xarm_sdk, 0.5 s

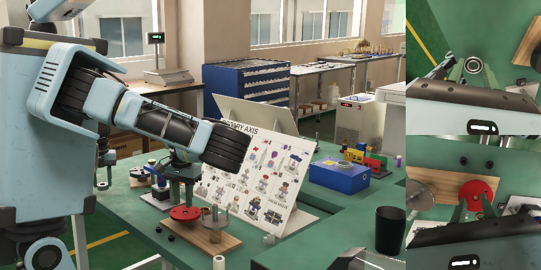R 313 -203 92, 1 0 -100, -32 95 0, 33. L 254 207 42, 0 0 -100, 86 -51 0, 41. Base. Camera -389 -1135 643, 62 73 -28, 76 -65 -2
right.set_servo_cartesian([312.8, -203.1, 92.1, -179.9, 0.6, -161.2])
right.set_gripper_position(251)
left.set_servo_cartesian([253.9, 207.0, 41.5, 180.0, 0.2, 59.6])
left.set_gripper_position(313)
base.move(0.0, 0.0, 0.0)

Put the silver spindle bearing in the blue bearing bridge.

right.set_servo_cartesian([312.7, -203.2, 92.1, -179.9, 0.6, -161.2])
left.set_servo_cartesian([278.3, 166.7, 147.9, 180.1, 0.2, 59.6])
left.set_gripper_position(236)
base.move(0.1, 0.1, 0.0)
